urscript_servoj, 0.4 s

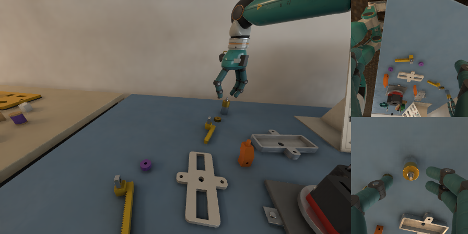R joints 82 46 -65 52 -96 87 -77, 613 -282 88, 0 0 -100, 18 -98 0, 46, tips 0 -32 145, 12 31 146, -12 31 146. L joints 75 96 -55 128 -65 74 45, 344 253 224, 0 -30 -95, 100 -7 3, 126, tips 0 75 145, 12 -74 147, -12 -74 147. Torso joints 475. Base. Head -9 30. Camera 197 -15 252, 85 -14 -51, -16 -99 0
servoj([1.4381, 0.7971, -1.1381, 0.9134, -1.6835, 1.5121, -1.3477]) # right
rq_move(162) # right
set_thumb([0.000, -0.032, 0.145]) # right
set_index([0.012, 0.031, 0.146]) # right
set_middle([-0.012, 0.031, 0.146]) # right
servoj([1.3013, 1.6816, -0.9549, 2.2282, -1.1401, 1.2945, 0.7882]) # left
rq_move(0) # left
set_thumb([0.000, 0.075, 0.145]) # left
set_index([0.012, -0.074, 0.147]) # left
set_middle([-0.012, -0.074, 0.147]) # left
set_torso([0.475])
set_base([0.000, 0.000, 0.0000])
set_head([-0.1624, 0.5320])

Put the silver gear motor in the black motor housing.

servoj([1.4059, 0.7749, -1.1480, 0.8895, -1.6953, 1.4681, -1.3583]) # right
set_thumb([0.000, -0.032, 0.146]) # right
set_index([0.012, 0.031, 0.147]) # right
set_head([-0.1600, 0.5317])
